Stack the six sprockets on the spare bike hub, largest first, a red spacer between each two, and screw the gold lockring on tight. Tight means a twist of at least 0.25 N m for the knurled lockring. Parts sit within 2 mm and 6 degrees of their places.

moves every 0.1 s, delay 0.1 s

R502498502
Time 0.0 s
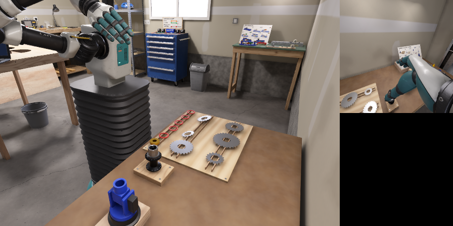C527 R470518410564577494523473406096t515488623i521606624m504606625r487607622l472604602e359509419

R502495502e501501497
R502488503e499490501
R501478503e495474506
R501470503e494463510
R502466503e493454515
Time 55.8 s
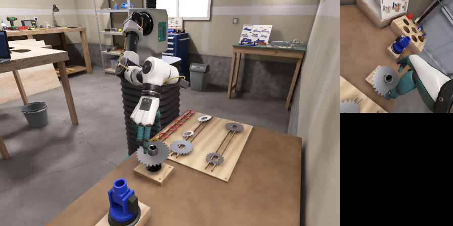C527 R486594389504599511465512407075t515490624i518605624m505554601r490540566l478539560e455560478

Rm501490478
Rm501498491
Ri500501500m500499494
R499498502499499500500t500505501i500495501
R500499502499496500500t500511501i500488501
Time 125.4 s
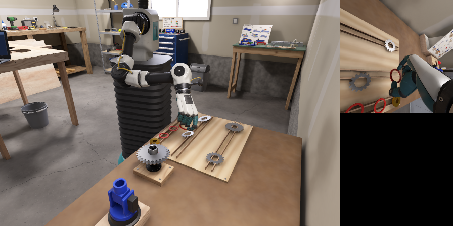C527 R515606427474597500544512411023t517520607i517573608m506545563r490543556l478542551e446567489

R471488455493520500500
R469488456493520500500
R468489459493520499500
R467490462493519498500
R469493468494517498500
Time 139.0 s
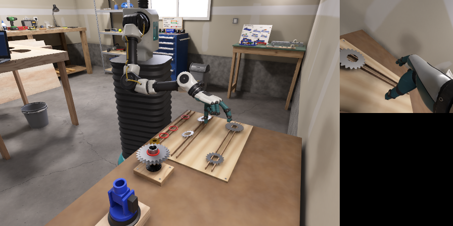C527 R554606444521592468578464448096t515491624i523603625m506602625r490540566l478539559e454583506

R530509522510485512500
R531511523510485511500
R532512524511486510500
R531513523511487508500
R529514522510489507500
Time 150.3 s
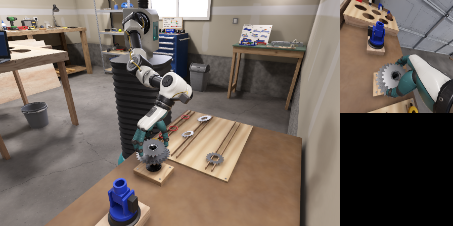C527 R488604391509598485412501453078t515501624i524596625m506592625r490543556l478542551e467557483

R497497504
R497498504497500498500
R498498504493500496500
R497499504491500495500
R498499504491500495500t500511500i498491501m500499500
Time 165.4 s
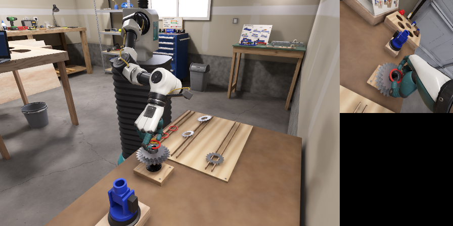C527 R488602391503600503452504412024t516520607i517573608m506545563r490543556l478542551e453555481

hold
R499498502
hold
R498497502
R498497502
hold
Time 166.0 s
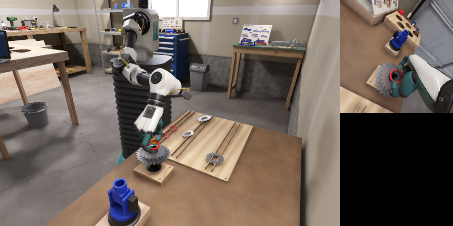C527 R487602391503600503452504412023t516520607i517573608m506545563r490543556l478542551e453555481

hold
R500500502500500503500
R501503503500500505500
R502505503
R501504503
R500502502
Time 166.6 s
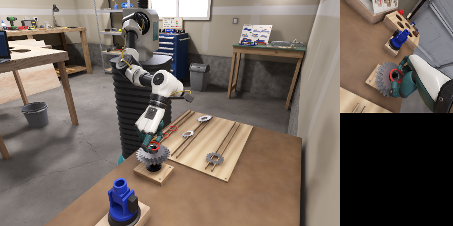C527 R488604391499600503452502412023t516520607i517573608m506545563r490543556l478542551e456557482

R499501502
R498499502
R497498503
hold
R497498503t500504498i500496499
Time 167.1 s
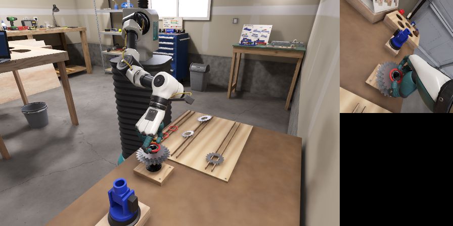C527 R487605391499600503452502412023t516520607i517573608m506545563r490543556l478542551e456557482

R497499503498500497500m500500502r500500501l501500501
R497499503496500494500
R497499503495500491500m500499503r500499502l501499502
R498499503495500491500
R499500503497500494500
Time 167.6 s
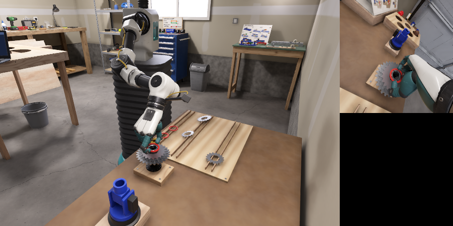C527 R487605391505600499452501412023t517521606i517573608m506545565r490542558l479541552e448556481

R500501502
R500501502
R500501502
hold
hold
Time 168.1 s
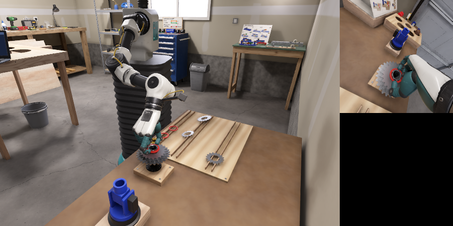C527 R487606391510599496452502412023t517521606i516573608m506544566r490542559l479541553e444555481

hold
Rt500503499i501496499
Rt500501500i500499500
Rt500499500i500501500
Rt498497500i499503500
Rt499495501i499505500
hold
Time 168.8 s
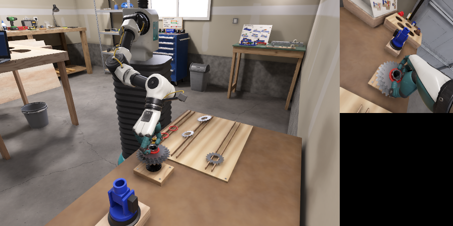C527 R487607391510599496452502412025t516519606i516575608m506544566r490542559l479541553e444555481

Rm500500503r500500502l500500502
Rm500500506r500498503l500499504
Rm500500506r500497504
Rm500500505r500498503l501499504
Rr500500502
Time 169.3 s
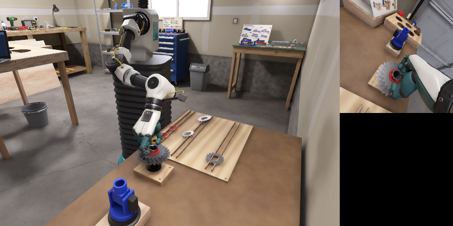C527 R487607391510599496452502412030t516516607i516579608m506544572r490539562l478540557e444555481

R500497502m500500502r500500502l500500502
R500495502r500500502l500500501
R499491502r500500502l500500501
R499488502r500501501
R499484502r500501501
R500482501
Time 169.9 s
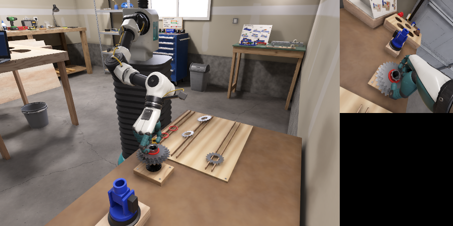C527 R487605391510599496452502412030t516516607i516579608m506544574r490539565l478539559e443554480

R500486501
hold
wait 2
Rt500499501i500501501
Rt502495508i499506510
Rt502487515i499516516
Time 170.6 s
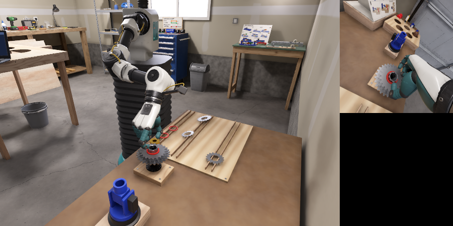C527 R487600391510599496452502412031t516516607i516579608m506544574r490540566l478539560e441551479

Rt499478515i499521514
Rt498478508i501516506
Rt499486501i501508500
Rt499493499i501504499
hold
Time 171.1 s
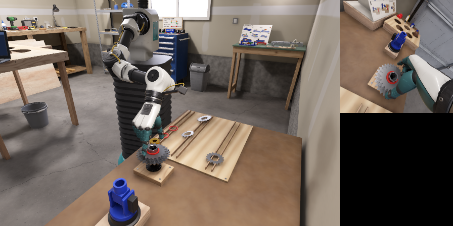C527 R487600391510599496452502412067t516491624i515601625m506544574r490540566l478539560e441551479

hold
hold
hold
R506491508501496500500t500510501i500496501
R513485515502492501500
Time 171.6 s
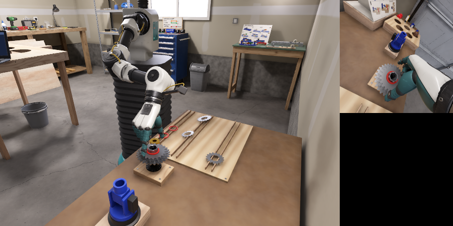C527 R487600391510599496452502412072t515488623i515606624m506544574r490540566l478539560e441551479

R521485523503487502500t500508501i500496501
R525491528503484503500t500503501i500494501
R528497532504481503500t500500501
R529499534504480502500
R530501536503480502500
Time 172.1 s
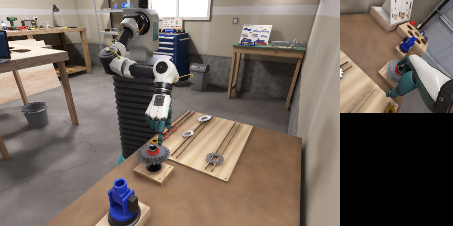C527 R500597405506600504478505403058t515497625i515597626m506544574r490540566l478539560e437548478

R530502538503480502500
R529504539503480501500
R529504539502480501500
R529505541502479500500
R529504541501479500500
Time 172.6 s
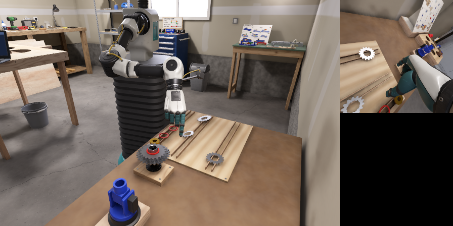C527 R512599421502600508508508401058t515497625i515596626m506544574r490540566l478539560e437552480

R527504542501480500500
R527504543500480499500
R526504544500480499500
R526504545499480498500
R525504546498480498500
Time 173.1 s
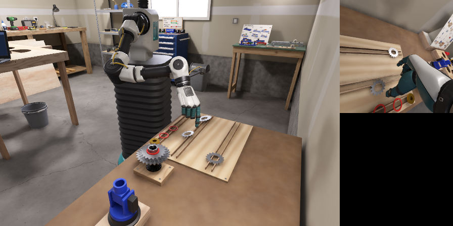C527 R527602444499600509544508411058t515497625i515596626m506544574r490540566l478539560e440565488

R524504545498480497500
R524505545497480497500
R523505545497480496500
R522506546496481495500
R520506545495481495500
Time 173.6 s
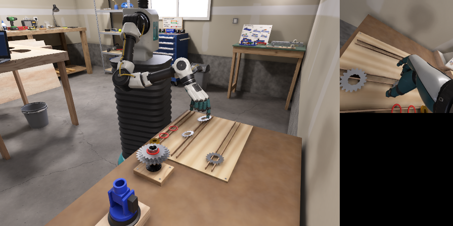C527 R537604463502600504569502427058t515497625i515596626m506544574r490540566l478539560e444577499

R519508544494482494500
R518509542494483494500
R515511538494485494500
R513513533494487494500
R509517525495490495500
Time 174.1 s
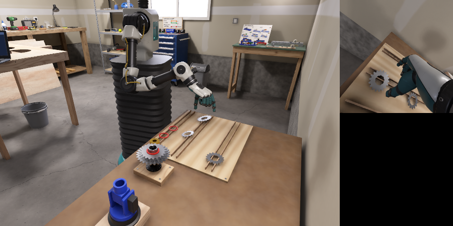C527 R546609482511599496586488450058t515497625i515596626m506544574r490540566l478539560e448589518

R505518516496494496500
R503512509498497498500
R501505504
hold
hold
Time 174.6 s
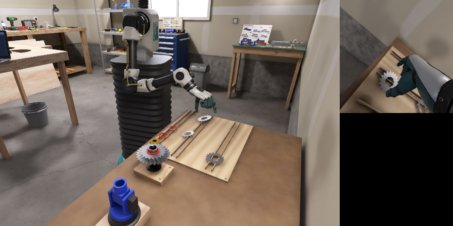C527 R548615487516598492589483457058t515497625i515596626m506544574r490540566l478539560e447594529

hold
hold
hold
R501499500
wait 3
R500509501
R500518501
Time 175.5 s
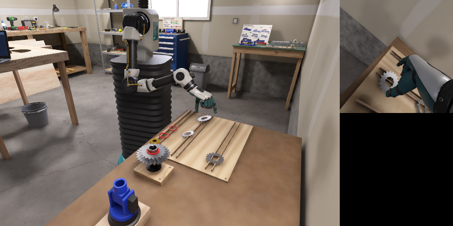C527 R548615487516598493589483457058t515497625i515596626m506544574r490540566l478539560e448593528

R500522501
R501517500
R503510499
R505503498
R507499497
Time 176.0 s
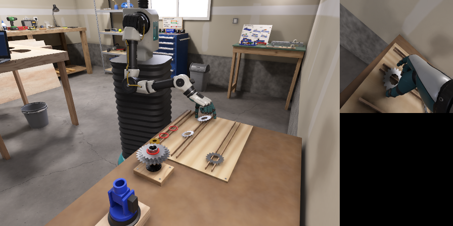C527 R549624487516599493589483457058t515497625i515596626m506544574r490540566l478539560e447594531

R508499496t500501500
R508499496t500501499
R508498496
hold
Rt500502500
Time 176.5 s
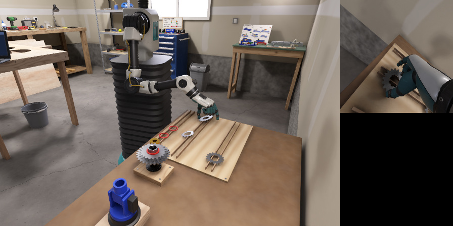C527 R552624485515599493589483457059t515496624i515596626m506544574r490540566l478539560e451594530

R500496501
R500493501
R499489501
R499485502t500500501
R498481503
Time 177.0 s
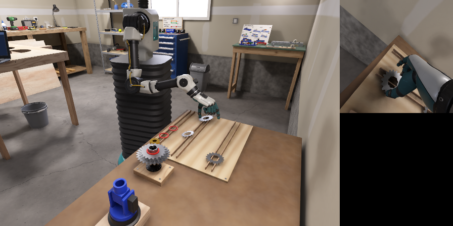C527 R553622484516599493589483457057t515498624i515596626m506544574r490540566l478539560e452594529

R498480503t500499500
R499485502
hold
hold
hold
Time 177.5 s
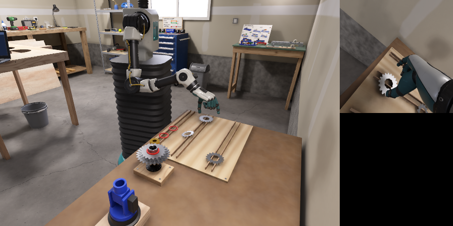C527 R552615485516598493589483457058t515497624i515596626m506544574r490540566l478539560e452593528

R499497501500497502500
R498496501501494504500
R497498500501491506500
R497502500502489507500
R497504500502488507500
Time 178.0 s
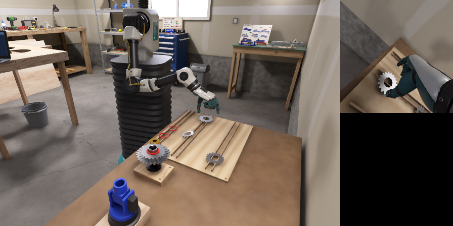C527 R551615485511599495593488465058t515497624i515596626m506544574r490540566l478539560e452592524

R497505501502490506500
R497506501502492505500
R498506501502494504500
R499503501501496502500
R499500501
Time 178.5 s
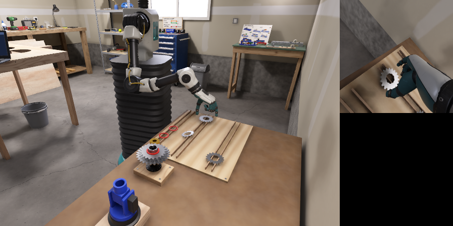C527 R550619485502600499598498479058t515497624i515596626m506544574r490540566l478539560e453590518

hold
hold
hold
R500507501
R500514502
R500517502
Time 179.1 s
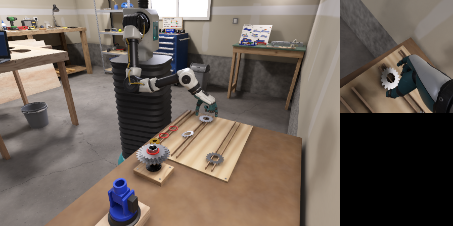C527 R549620485502600499598498479058t515497624i515596626m506544574r490540566l478539560e453590518

R500513501
R500507501500500500500
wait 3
Rt500505500i500496500
hold
R500498501t500505500i500496500
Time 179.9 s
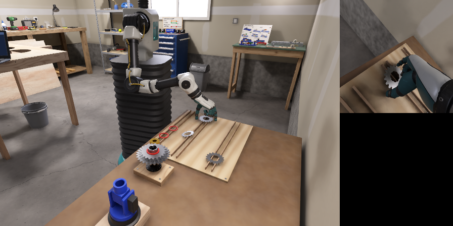C527 R549625485502600499598498479054t515499624i515594626m506544574r490540566l478539560e453591520

Rt500505500i500496500
hold
Rt500504500
Rt500508500i500494500m500500497r500500498l501500498
Rt500509501i500492501r500500497
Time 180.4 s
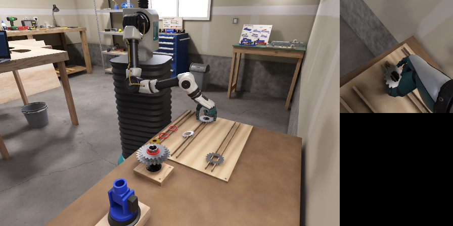C527 R549625485502600499598498479049t515504624i515591626m506544574r490540566l478539560e453591520

Rt500510500i500490500m500500497l501500497
Rm500500497r500500497
Rm500500497r500500497l501500497
Rm500500497
Rm500500497r500500497l500500498
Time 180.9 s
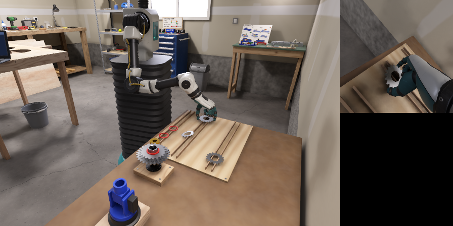C527 R549625485502600499598498479046t515505624i515589625m506544569r490540562l479539556e453591520

Ri500492500m500500497l500500498
R500497501t500508500m500500497r500501497l500500498
R500496501i500493500l500501498
R500494501t500506500i500494500m500501499
R500492501t500505501i500495501r499502500l500501500
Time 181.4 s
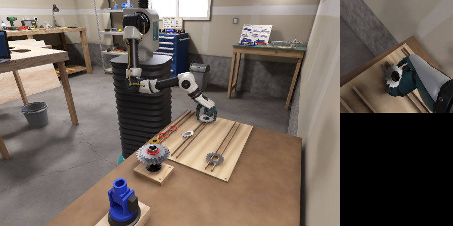C527 R549625485502600499598498479047t515505624i515590625m506544565r490540558l479540553e453591520

R500489501t500504501i500496501m500500502r500501501l500500501
R500487501t501503500i501497500m500499503r500501503l500500502
R500485501t501508500i501492501m500499503
R499485500t501510500i501491501m500500499r500501500l501500500
R500488501t500510500i500490501r500501498l500501498
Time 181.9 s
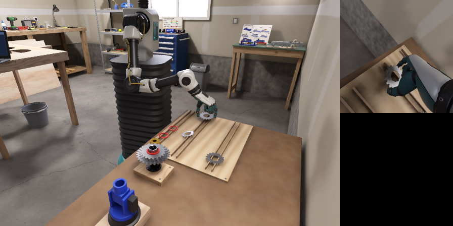C527 R549620485502600499598498479047t515505624i515590626m506544567r490542560l478540554e453590518

R500493501m500500497
Rm500501498r499501497l500501498
R500498501m500501498
hold
R499497499
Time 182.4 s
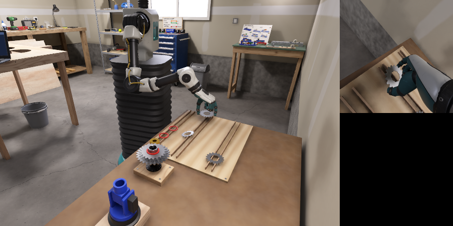C527 R549618485502600499598498479047t515505624i515590626m506545564r490543557l478542552e453589517

R496494491499500499500
R493490481497501498500
R489485471496503497500
R487482466496504498500
R487484465498504501500
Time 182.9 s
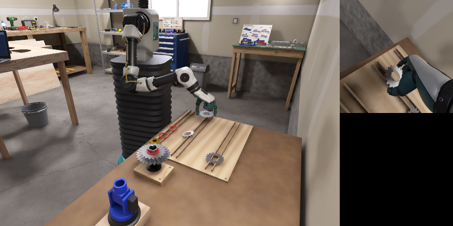C527 R547615478504600497597495478047t515506624i515590626m506545563r489543557l478542551e448586511

R490490471500504503500
R495494482501503503500
R498497493
hold
R500498502499500500500
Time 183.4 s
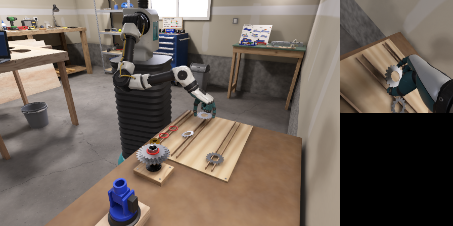C527 R543611466501600496596498473047t515506624i515590626m506545563r489543557l478542551e444578500

hold
hold
hold
B502498495
B507492482
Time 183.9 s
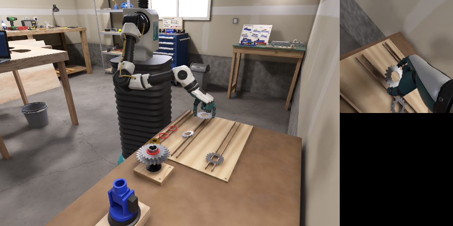C527 R543611466501600495596497473047t515506624i515590626m506545563r489543556l478542551e444578500

R500499500 B514484463
B519477448
B522473440
B523472439
B520475445
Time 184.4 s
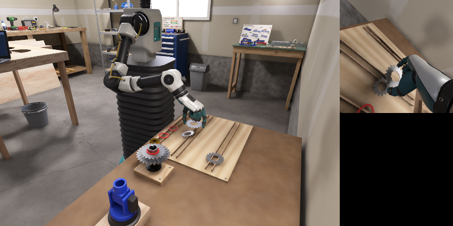C527 R523611439500600495589497455047t515506624i515590626m506545563r489543556l478542551e432578490

B514483461
B507492480
hold
hold
hold
